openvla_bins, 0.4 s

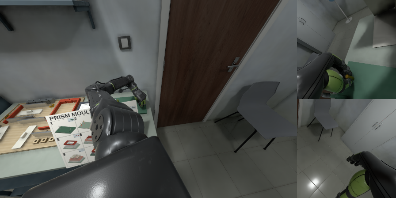R 438 369 -69, 0 73 68, 91 -29 30, 96, tips 15 -12 123, 21 106 124, 4 106 125, -13 107 122, -28 104 102. L -62 52 804, 7 74 67, -78 -37 49, 3, tips 15 -37 124, 23 -55 125, 6 -54 125, -10 -43 56, -22 -42 51. Base. Head 66 43. Camera 1433, 0 -73 -68

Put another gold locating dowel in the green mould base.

128 128 128 128 128 128 255 128 128 128 128 128 128 128 128 128 128 128 128 128 128 128 128 133 133 128 128 128 0 128 128 128 128 128 128 128 128 128 128 128 128 128 128 128 128 128 128 128 128
